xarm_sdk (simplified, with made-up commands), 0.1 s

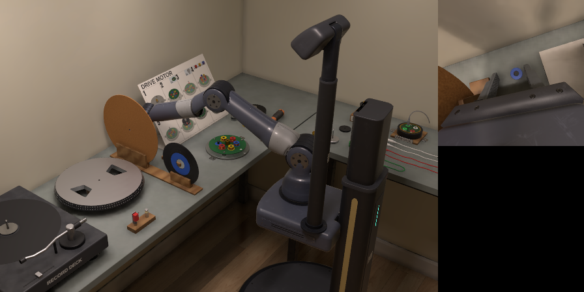R 819 75 18, 57 -6 -82, -10 -99 1, 57. Base. Camera -624 1637 1261, 46 -72 -51, -84 -54 0
arm.set_servo_cartesian([819.2, 75.4, 18.2, 179.5, -34.9, -5.6])
arm.set_gripper_position(438)
base.move(0.0, 0.0, 0.0)

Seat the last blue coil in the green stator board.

arm.set_servo_cartesian([818.5, 75.0, 18.2, 179.4, -34.9, -5.5])
arm.set_gripper_position(129)
